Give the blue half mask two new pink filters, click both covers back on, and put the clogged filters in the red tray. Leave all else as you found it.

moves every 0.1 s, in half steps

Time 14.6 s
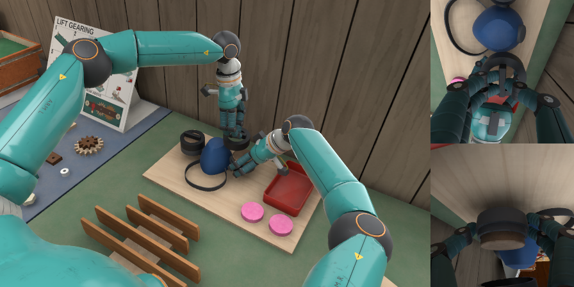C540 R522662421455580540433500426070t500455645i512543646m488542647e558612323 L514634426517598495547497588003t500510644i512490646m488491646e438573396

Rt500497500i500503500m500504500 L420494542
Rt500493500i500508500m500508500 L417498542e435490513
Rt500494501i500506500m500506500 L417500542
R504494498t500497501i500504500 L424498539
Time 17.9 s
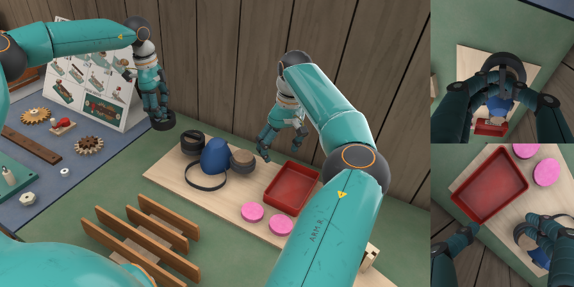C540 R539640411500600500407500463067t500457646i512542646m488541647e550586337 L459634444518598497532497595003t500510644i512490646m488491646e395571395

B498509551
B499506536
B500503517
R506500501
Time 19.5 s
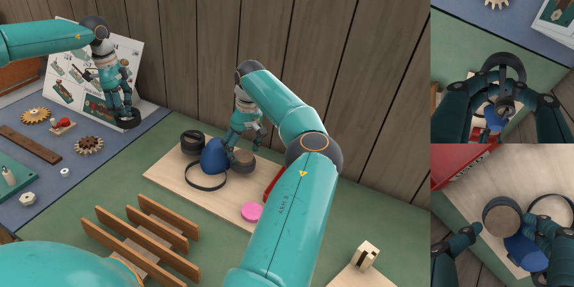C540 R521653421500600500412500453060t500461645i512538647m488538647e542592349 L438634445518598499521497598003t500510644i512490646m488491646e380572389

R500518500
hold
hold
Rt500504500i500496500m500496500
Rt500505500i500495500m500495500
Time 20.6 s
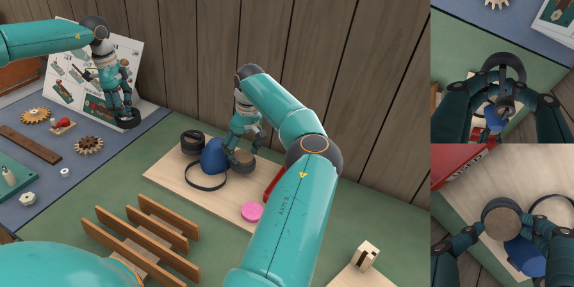C540 R521654421500600500412500453051t500465646i512533647m488533647e542594349 L438634445518598499521497598003t500510644i512490646m488491646e380572389

Rt500512497i500494498m500493498
Rt500513497i500492498m500491498
Ri500491498m500490498
Ri500491499
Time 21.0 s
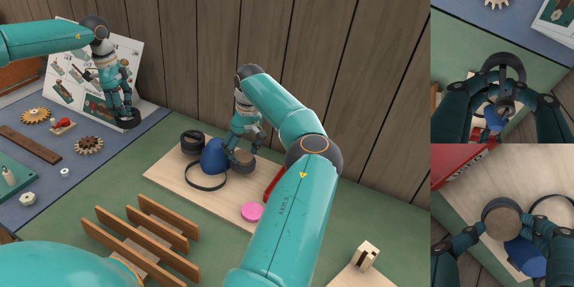C540 R521654421500600500412500453049t500467645i512533646m488533647e542594349 L438634445518598499521497598003t500510644i512490646m488491646e380572389

hold
hold
R502478499 Lt500464475i500533479m500533478
R511458494500498500500
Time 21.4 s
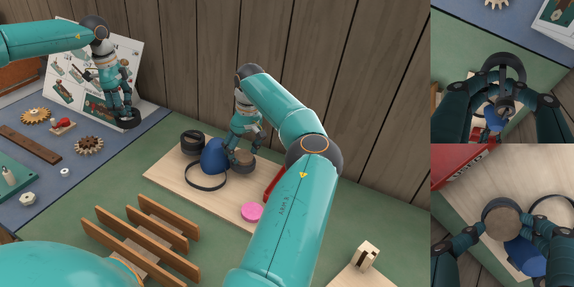C540 R521653421500600500412500453049t500467645i512533646m488533646e542593349 L438634445518598499521497598003t500510644i512490646m488491646e380572389

R536460478500492500500e532474479
R562480459500486500500e561478458
R579494448500482500500
R585502443498480501500
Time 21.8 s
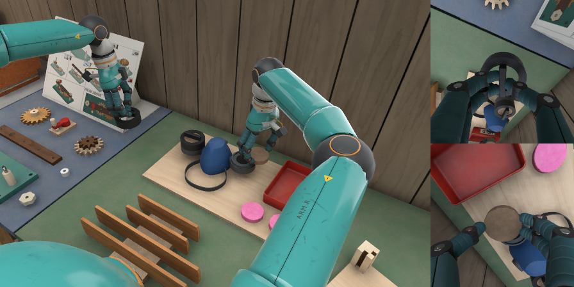C540 R533647414500600501417500445049t500467645i512533646m488533646e553589341 L438634445518598499521497598003t500510644i512490646m488491646e380572389

R587504445498480501500
R582508448499482498500
R567524458499486498500
R547540469500490500500e530510467
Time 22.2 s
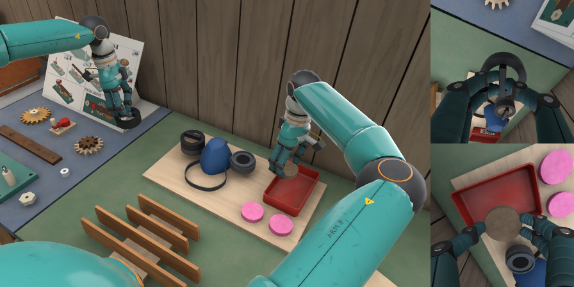C540 R550650403500600500424500434049t500467645i512533646m488533646e566590330 L438634445518598499521497598003t500510644i512490646m488491646e380572389

R526530484498494501500
hold
hold
hold
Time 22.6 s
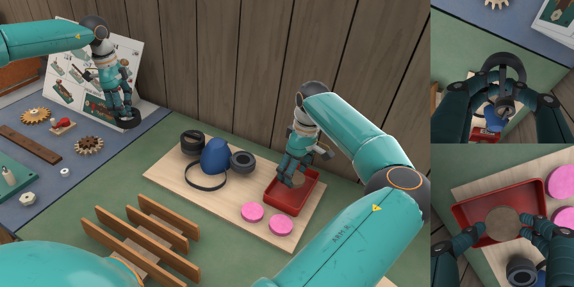C540 R553654401500600500426499432049t500467645i512533646m488533646e567591327 L438634445518598499521497598003t500510644i512490646m488491646e380571389

R501524502
R501548502
R503552500
R501538502t500509498i500494499m500493499
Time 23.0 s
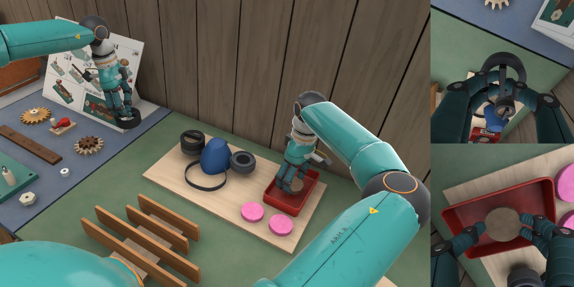C540 R553661402500600500426499433049t500467645i512533646m488533646e568595328 L438634445518598499521497598003t500510644i512490646m488491646e380572389

R500524500502500499500t500503500i500498500m500498500
Rt500499500i500501500m500501500
Rt500498500i500502500m500502500
Rt500497500i500503500m500503500
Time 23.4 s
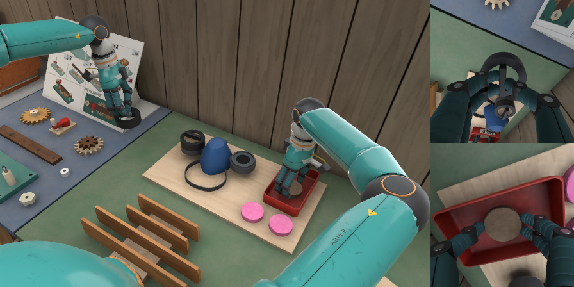C540 R553664402500600500426500433053t500465646i512534647m488535647e568596328 L438634445518598499521497598003t500510644i512490646m488491646e380571389

Rt500496500i500504500m500504500
Rt500495500i500505500m500504500
hold
Ri500502500
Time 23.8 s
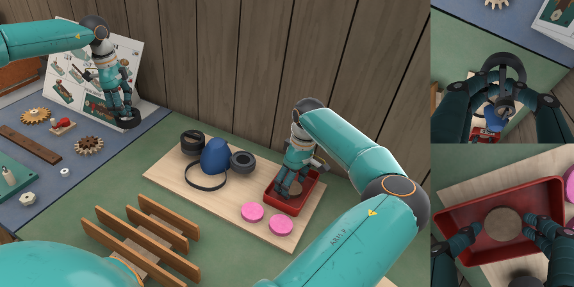C540 R553664402500600500426500433062t500460645i512539647m488539647e568596328 L438634445518598499521497598003t500510644i512490646m488491646e380571389

hold
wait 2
R500466500
R497434497t500497500i500503500m500503500
R485432491500508500500
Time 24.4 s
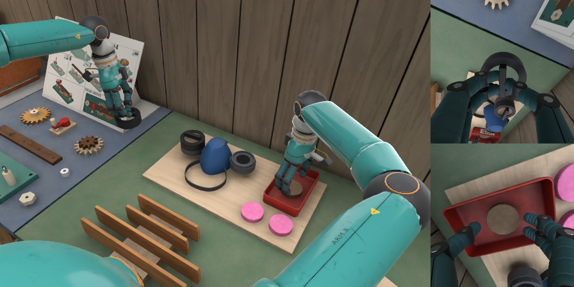C540 R553657401500600500426500433063t500459645i512539647m488539647e568593327 L438634445518598499521497598003t500510644i512490646m488491646e380571389

R472456482500520500500t500498500e504470489
R460478473500528500500e507476484
R452494467500532500500e509486485
R451498465501534502500e509490485
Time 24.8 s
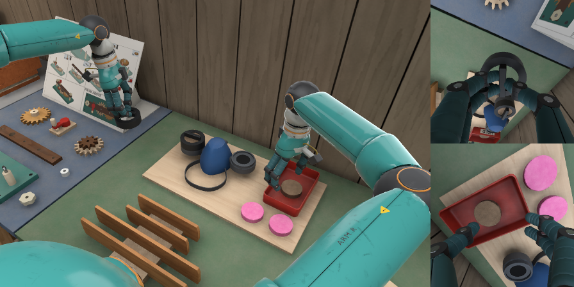C540 R545651396501600500415501447067t500457645i512542647m488541647e569588324 L438634445518598499521497598003t500510644i512490646m488491646e380572389

R450500464500536503500
R450500464498536501500
R448504465498534501500
R449500467500534500500
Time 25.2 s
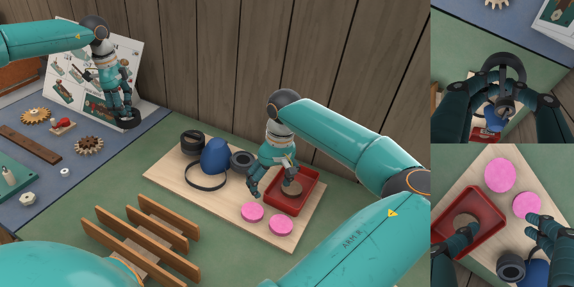C540 R534651388500600500404500471067t500457645i512542647m488541647e570587322 L438634445518598499521497598003t500510644i512490646m488491646e380571389

R451500465500534500500
R459514472501530502500
R469524478501522502500 Lt500464476i500533478m500534477
R484520487498512501500
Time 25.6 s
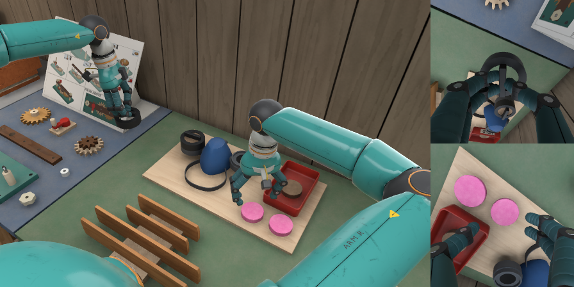C540 R526654382500600501400500492067t500457645i512542647m488541647e571587322 L438634445518598499521497598003t500511644i512490646m488491646e380571389

hold
hold
R500500500500500500500
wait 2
R501524504e498502504
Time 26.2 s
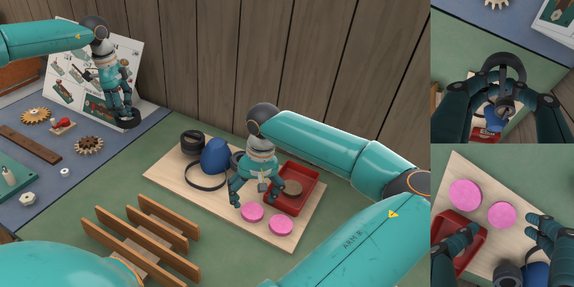C540 R525655381500600500400500494067t500457645i512542647m488541647e571587322 L438634445518598499521497598003t500511644i512491646m488491646e380571389

R502548509t500504500i500497500m500497500
R502554506t500502500i500498500m500498500
R501542502t500504500i500497500m500497500
R500524500t500501500i500499500m500499500
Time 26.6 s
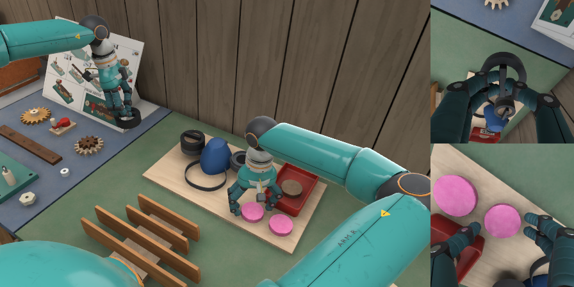C540 R525664382500600500400500494063t500460646i512540647m488540647e570591324 L438634445518598499521497598003t500511644i512491646m488491646e380572389

Rt500499500
Rt500499500
Rt500504500i500496500m500496500
Rt500505500i500495500m500495500
Rt500505500i500495500m500495500
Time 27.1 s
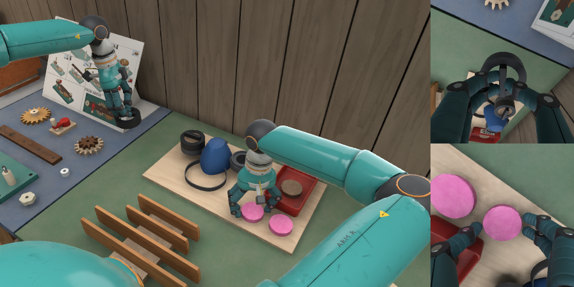C540 R525665382500600500400500494057t500462646i512537647m488537647e570591324 L438634445518598499521497598003t500511644i512491646m488491646e380572389

Rt500505500i500495500m500495500
Rt500505500i500495500m500495500
Rt500501500i500499500m500495500
Rt500501500i500499500m500499500
Rt500506499i500496499m500497499
Rt500511498i500493499m500494499
